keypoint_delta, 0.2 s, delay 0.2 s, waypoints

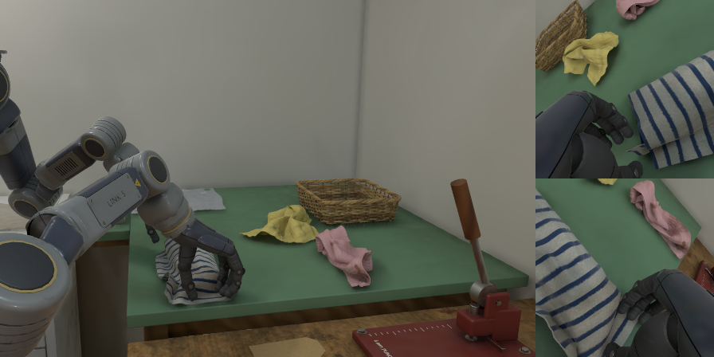R -96 367 793, 0 100 0, 84 0 53, 36, tips 15 21 124, 21 72 126, 4 72 126, -12 73 122, -27 75 109. L -206 346 1007, 0 100 0, -91 0 -41, 28, tips 15 -25 124, 21 -68 125, 4 -69 126, -13 -68 122, -28 -71 109. Base. Camera 385, 0 21 98, 100 -2 0

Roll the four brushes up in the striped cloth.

R500501500501500499500500500t500500500m500500500r500500500l500500500 L501500495497499498505499501t499502499i500500500m499500500r500500500l500500500
